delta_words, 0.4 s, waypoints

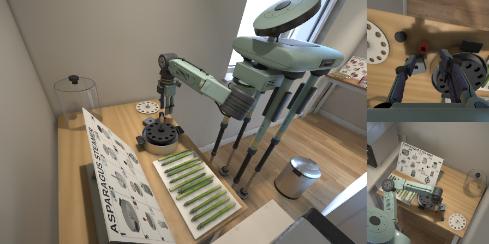R -38 470 749, 0 100 -1, 64 -1 -77, 50. Base. Camera 1423, 7 59 81, 99 -12 0

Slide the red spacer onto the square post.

R left 5 down 61 away 13 tipaway 0
